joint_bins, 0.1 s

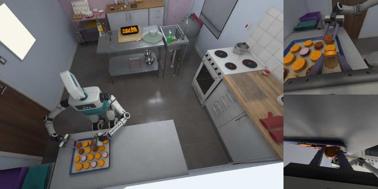R joints 35 59 -36 112 105 -47 138, 493 -119 833, 35 83 -43, -93 38 -2, 51. L joints 55 36 -48 95 103 -68 -46, 489 11 834, 0 -84 -54, -100 -2 2, 51. Torso joints 198. Base. Camera 832 592 2138, -55 3 -83, 14 99 -5

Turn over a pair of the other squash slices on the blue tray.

129 128 127 128 126 127 131 95 127 128 128 128 128 128 127 96 128 128 128 128
